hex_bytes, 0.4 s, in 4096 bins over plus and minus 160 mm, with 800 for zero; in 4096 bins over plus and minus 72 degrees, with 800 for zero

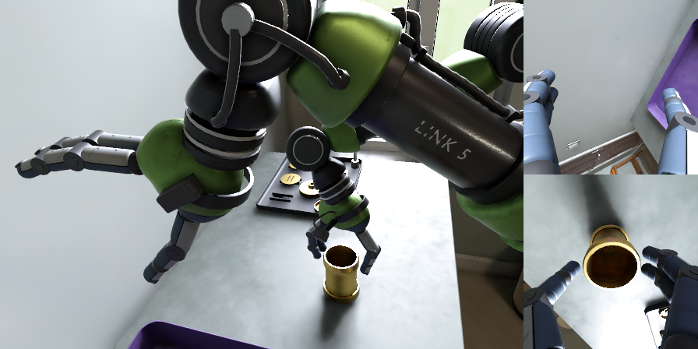R 96 505 500, -3 100 2, -81 -4 58, 76, tips 0 -47 146, 12 46 147, -12 46 147. L -171 188 261, -88 46 15, 45 89 -8, 126, tips 0 75 145, 12 -74 147, -12 -74 147. Base. Camera 598, -6 51 86, 99 12 0

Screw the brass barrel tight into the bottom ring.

7E580A7FF80080080078E8008427FF8007B68018007BF800800800800800800800000800800800800800800800800800800800800
